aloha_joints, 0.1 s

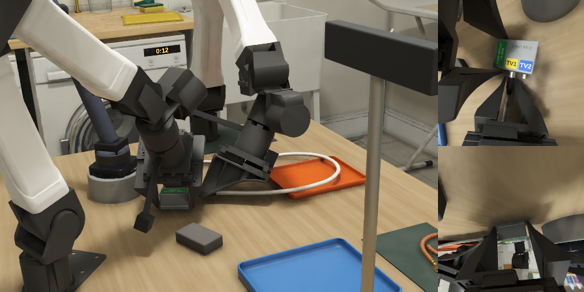R joints 65 -15 148 15 68 -31, 133 -37 814, -14 61 -78, -97 -22 0, 60. L joints 46 13 126 34 56 57, 171 8 819, -32 -46 -83, -22 89 -41, 21. Camera 517 -838 1254, -32 87 -36, 94 33 -5
[0.798, 0.232, 2.195, 0.590, 0.985, 0.986, 0.28, 1.142, -0.257, 2.580, 0.254, 1.184, -0.543, 0.81]

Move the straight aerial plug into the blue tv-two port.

[0.783, 0.218, 2.238, 0.535, 0.943, 0.970, 0.28, 1.173, -0.221, 2.518, 0.334, 1.237, -0.542, 0.81]
